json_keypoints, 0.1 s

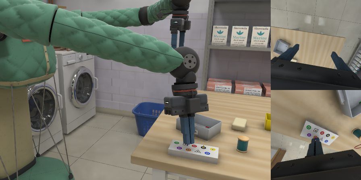R 1010 -303 848, 19 -19 -96, 71 71 0, 2. L 852 124 1047, 0 0 -100, 0 100 0, 110. Camera 1122 -905 1157, -40 87 -28, 91 42 1
{"right": {"points": [987.1, -280.8, 963.5, 1002.1, -311.0, 847.8, 1017.7, -295.3, 847.8]}, "left": {"points": [852.2, 123.6, 1166.8, 852.0, 188.8, 1046.9, 852.1, 58.8, 1046.7]}}

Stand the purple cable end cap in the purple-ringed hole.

{"right": {"points": [972.2, -287.0, 959.9, 985.2, -317.9, 844.1, 1002.4, -300.8, 844.0]}, "left": {"points": [852.9, 123.1, 1165.9, 852.8, 188.3, 1046.0, 852.8, 58.3, 1045.8]}}
